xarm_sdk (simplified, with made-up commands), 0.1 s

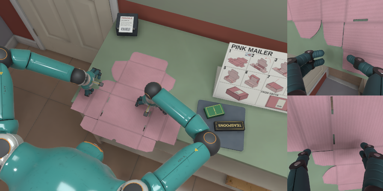R 501 -131 40, 9 6 -99, -1 100 6, 126, tips 0 -73 146, 12 73 147, -12 73 147. L 524 183 52, 38 1 -92, -92 2 -38, 52, tips 0 37 135, 12 -33 133, -12 -33 133. Base. Camera 10 -302 1232, 41 17 -90, 35 -94 -2
right.set_servo_cartesian([500.7, -130.5, 39.7, 176.4, 5.4, -179.8])
right.set_gripper_position(850)
right.move_thumb(0.0, -73.1, 146.3)
right.move_index(11.5, 72.5, 146.8)
right.move_middle(-11.5, 72.5, 146.8)
left.set_servo_cartesian([523.9, 183.5, 51.9, -157.6, 1.0, -91.0])
left.set_gripper_position(353)
left.move_thumb(0.0, 36.6, 135.0)
left.move_index(11.5, -32.8, 132.7)
left.move_middle(-11.5, -32.8, 132.7)
base.move(0.0, 0.0, 0.0)

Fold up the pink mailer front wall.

right.set_servo_cartesian([479.6, -91.9, 35.6, 178.6, 2.0, -180.1])
right.move_thumb(0.0, -74.3, 145.3)
right.move_index(11.5, 72.6, 146.7)
right.move_middle(-11.5, 72.6, 146.7)
left.set_servo_cartesian([479.4, 161.9, 47.9, -157.1, 1.1, -91.0])
left.set_gripper_position(295)
left.move_thumb(0.0, 29.1, 134.5)
left.move_index(11.5, -29.6, 132.6)
left.move_middle(-11.5, -29.6, 132.6)
base.move(0.1, 0.1, 0.0)
